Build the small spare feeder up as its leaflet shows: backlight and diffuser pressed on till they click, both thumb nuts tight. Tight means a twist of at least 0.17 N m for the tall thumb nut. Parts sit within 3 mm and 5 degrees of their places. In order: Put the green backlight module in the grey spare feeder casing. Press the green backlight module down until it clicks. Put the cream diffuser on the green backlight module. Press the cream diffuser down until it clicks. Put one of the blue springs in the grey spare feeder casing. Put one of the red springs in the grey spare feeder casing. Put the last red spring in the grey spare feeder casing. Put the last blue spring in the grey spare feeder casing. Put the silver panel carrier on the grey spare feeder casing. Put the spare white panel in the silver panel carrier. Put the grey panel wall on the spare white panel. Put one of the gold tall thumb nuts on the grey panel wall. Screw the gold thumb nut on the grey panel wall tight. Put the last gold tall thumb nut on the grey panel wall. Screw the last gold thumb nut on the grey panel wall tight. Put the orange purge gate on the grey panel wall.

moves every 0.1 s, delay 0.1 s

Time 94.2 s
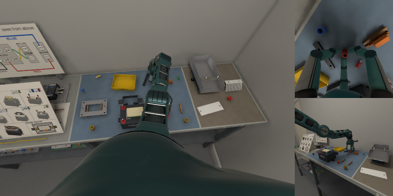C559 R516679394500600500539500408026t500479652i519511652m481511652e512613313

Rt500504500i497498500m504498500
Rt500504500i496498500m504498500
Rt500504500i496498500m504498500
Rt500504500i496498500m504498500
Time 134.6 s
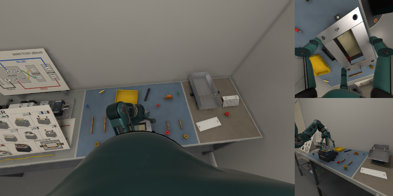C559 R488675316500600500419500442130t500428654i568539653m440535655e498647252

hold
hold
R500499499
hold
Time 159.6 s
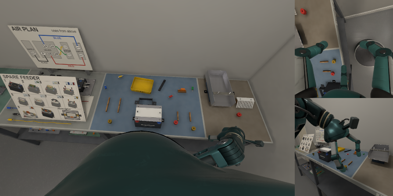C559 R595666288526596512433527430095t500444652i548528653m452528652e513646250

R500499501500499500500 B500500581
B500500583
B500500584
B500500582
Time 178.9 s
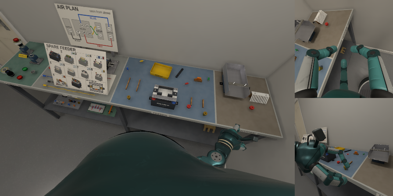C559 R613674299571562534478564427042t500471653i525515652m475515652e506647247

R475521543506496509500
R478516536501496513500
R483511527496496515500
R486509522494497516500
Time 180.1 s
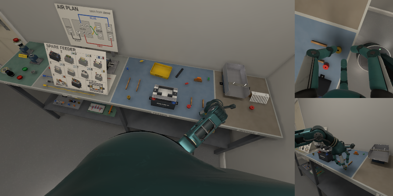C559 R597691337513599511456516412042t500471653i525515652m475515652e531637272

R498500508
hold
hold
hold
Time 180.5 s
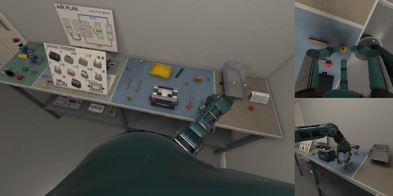C559 R596692341500600500456500410042t500471653i525515652m475515652e539629281

hold
hold
R502500501
R501500500
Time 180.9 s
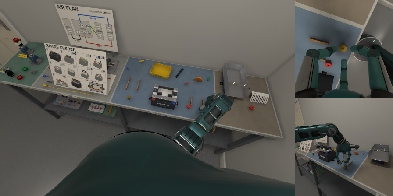C559 R596692341500600500456500410042t500471653i525515652m475515652e539630281

hold
hold
hold
R499507502
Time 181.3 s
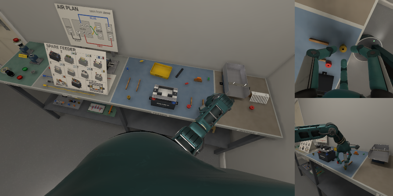C559 R596692341500600500456500410042t500471653i525515652m475515652e539629281

R498514504499499501500
R498518503
R500517502
R500511500
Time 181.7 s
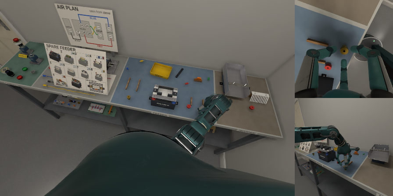C559 R596697342499600499457499410042t500471653i525515652m475515652e540628282

hold
hold
Rt500503500i498499500m502499500
Rt500509500i493496500m507496500
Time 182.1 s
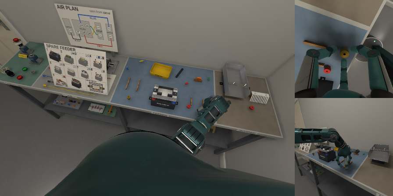C559 R596700342499600499457499410042t500471653i525515652m475515652e541627283

Rt500512500i490494500m510494500
Rt500511500i490494500m510494500
Rt500503499i496498499m504498499
Rt500504497i493496496m505497497
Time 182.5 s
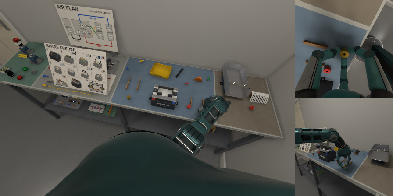C559 R596700342500600499457499410022t500481653i518510653m483510653e541627283

Rt500503497i495497496m503498497
R500495501t500506498i493496497m505497498
R500489501
R500480500
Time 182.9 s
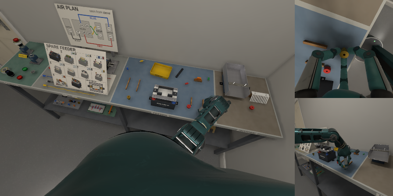C559 R596699342499600499457499410021t500482652i517510652m484509651e541627283

R500476499
R500482500
R500493500t500506498i492495497
Ri492495496m506496497
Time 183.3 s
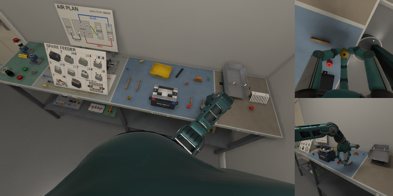C559 R596691342500600500457500410020t500482652i517510652m484509652e540629282

Rt500507497i491494496m507496497
R499498501501499499500
R494490504505495494500
R487483507510490489500
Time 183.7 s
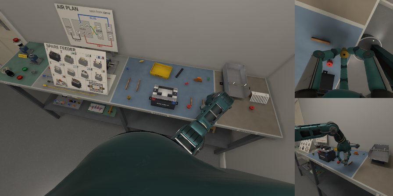C559 R596691342500600500457500410020t500482652i517510652m485509652e539629281

R480481510515484484500
R477483512518480480500
R474484514518478478500
R471483516516476478500
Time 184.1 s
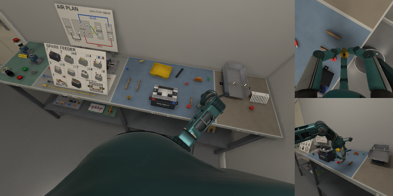C559 R589684347519596521479524405020t500482652i517510653m485509652e528638272

R466479519511472479500
R461476521505468480500
R457473523497465484500
R455472523489464489500
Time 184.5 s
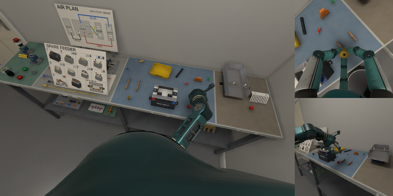C559 R576675355533583546526539411020t500482652i517510653m485509652e518643265

R460474521481467496500
R465480518475471501500
R472487514472475505500
R475494512471478507500
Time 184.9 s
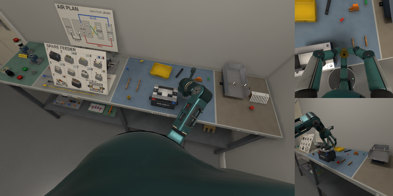C559 R559665364520590539567516428020t500482652i517510652m485509652e523638278

R477499510471480509500
R479502508474482509500
R487501504484489506500
R495499501494496502500
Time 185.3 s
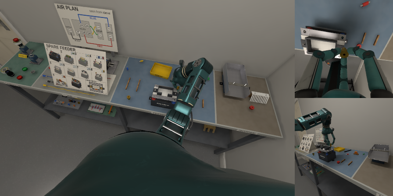C559 R548665367503600504585500448020t500482652i517510652m485509652e530622299

R499499499i492495496m505497497
Rt500505498i493495497m504498498
Ri493495497
Ri493495497
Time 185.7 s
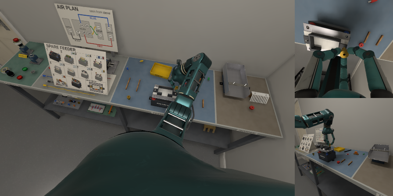C559 R547665367501600499587499451020t500482652i517510653m484509652e531619302

R500503499i493495497
R500509495
R500512494501500499500
R499511496
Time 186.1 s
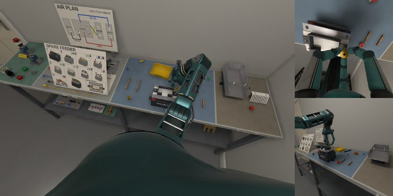C559 R547666366501600499587499451020t500482652i517510653m484509652e531620301

R499507499500509500500
R500503500500524500500
R501501500500536500500
R500499499500541500500
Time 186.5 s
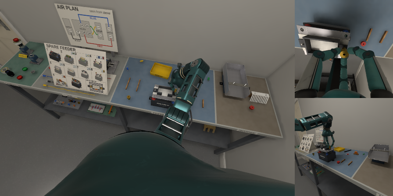C559 R547670365501600499579498438020t500482652i517510653m484509652e529623298

R500499499500542500500
R500500499501542499500t500507497i492495496m505497498
R500500499500541499500i491494495m506496497
R500499498500541500500i491494495m507496497
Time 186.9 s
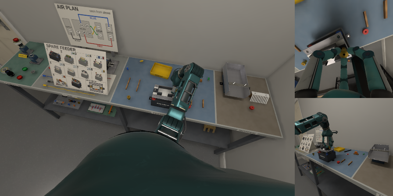C559 R547670365501600499531499405020t500482653i516509653m484509652e524630292

R500499499500532500500i492494495
R500499499500517500500i492494496
Rt500508497i492494496
hold
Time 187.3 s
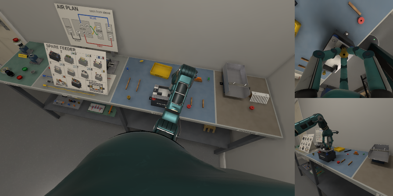C559 R547670365500600499488499401020t500482653i516509652m484509652e520632290

hold
R500500498t500504499i496497498m503498499
Rt500499500i499500500m501500500
Ri501500500m499500500
Rt500499500i501501500m499501500
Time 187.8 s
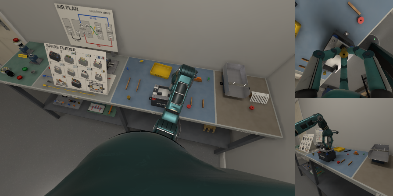C559 R547670365500600499487499401022t500480653i517510653m484509652e520632290

Rt500499500i502501500m498501500
Rt500498500i503502500m497502500
R500500500t500497499
Rt500497499
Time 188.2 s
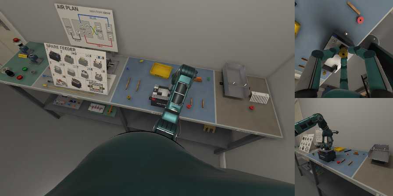C559 R547670365500600498487498401027t500478653i519511653m482511652e520632291

hold
hold
R500500500500488500500t500501500m499501500
R500501500500467500500t500501500
